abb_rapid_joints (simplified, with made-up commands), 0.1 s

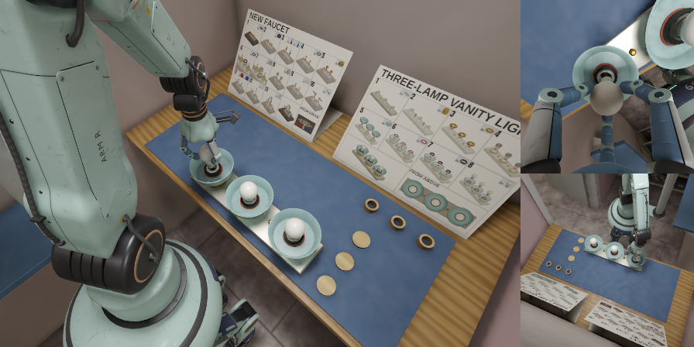R joints -31 8 135 -6 31 -168, 267 171 160, -1 0 -100, -91 -42 1, 43, tips 0 -30 146, 25 14 146, -25 14 146. Torso joints 291. Base. Camera 41 -279 743, 39 42 -82, 69 -72 -4
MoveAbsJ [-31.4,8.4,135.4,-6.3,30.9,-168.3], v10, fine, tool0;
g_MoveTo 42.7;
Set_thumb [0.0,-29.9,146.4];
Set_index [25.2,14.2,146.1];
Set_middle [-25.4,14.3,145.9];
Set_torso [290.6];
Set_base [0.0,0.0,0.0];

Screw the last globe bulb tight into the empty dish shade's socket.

MoveAbsJ [-31.4,8.7,135.3,-6.3,30.7,-168.2], v20, fine, tool0;
g_MoveTo 27.4;
Set_thumb [0.0,-22.4,144.2];
Set_index [17.2,9.2,143.1];
Set_middle [-17.3,9.3,142.9];
Set_base [-0.1,0.0,0.0];
